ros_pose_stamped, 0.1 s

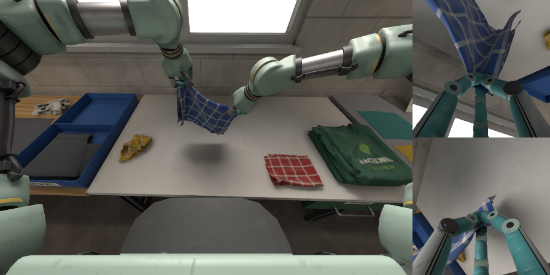R 580 -120 1057, 48 19 -86, -86 -8 -50, 0, tips 0 -6 147, 6 2 148, -9 5 149. L 606 90 1174, 51 -1 -86, -73 53 -44, 0, tips 0 6 148, 7 -2 149, -8 -6 149. Base. Head 0 49. Camera 105 0 1430, 66 0 -75, 0 -100 0
right_pose: {position: {x: 0.5800, y: -0.1204, z: 1.0574}, orientation: {x: -0.724, y: 0.636, z: -0.121, w: 0.238}}
right_gripper: {position: 0.0000}
right_thumb: {thumb_x: 0.0000, thumb_y: -0.0062, thumb_z: 0.1473}
right_index: {index_x: 0.0056, index_y: 0.0024, index_z: 0.1479}
right_middle: {middle_x: -0.0088, middle_y: 0.0049, middle_z: 0.1486}
left_pose: {position: {x: 0.6060, y: 0.0896, z: 1.1736}, orientation: {x: -0.468, y: 0.843, z: -0.132, w: 0.229}}
left_gripper: {position: 0.0000}
left_thumb: {thumb_x: 0.0000, thumb_y: 0.0061, thumb_z: 0.1477}
left_index: {index_x: 0.0066, index_y: -0.0016, index_z: 0.1490}
left_middle: {middle_x: -0.0083, middle_y: -0.0064, middle_z: 0.1491}
base: {forward: 0.0000, left: 0.0000, turn_left: 0.000}
head: {pan: 0.000, tilt: 0.849}

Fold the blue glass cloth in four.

right_pose: {position: {x: 0.5875, y: -0.1375, z: 1.0647}, orientation: {x: -0.757, y: 0.607, z: -0.131, w: 0.203}}
right_gripper: {position: 0.0309}
right_thumb: {thumb_x: 0.0000, thumb_y: 0.0174, thumb_z: 0.1318}
right_index: {index_x: -0.0227, index_y: -0.0130, index_z: 0.1239}
right_middle: {middle_x: 0.0233, middle_y: -0.0130, middle_z: 0.1230}
left_pose: {position: {x: 0.6103, y: 0.0878, z: 1.1557}, orientation: {x: -0.403, y: 0.880, z: -0.111, w: 0.223}}
left_gripper: {position: 0.0343}
left_thumb: {thumb_x: 0.0000, thumb_y: -0.0181, thumb_z: 0.1319}
left_index: {index_x: -0.0263, index_y: 0.0149, index_z: 0.1223}
left_middle: {middle_x: 0.0240, middle_y: 0.0138, middle_z: 0.1230}
base: {forward: 0.0000, left: -0.0001, turn_left: 0.000}
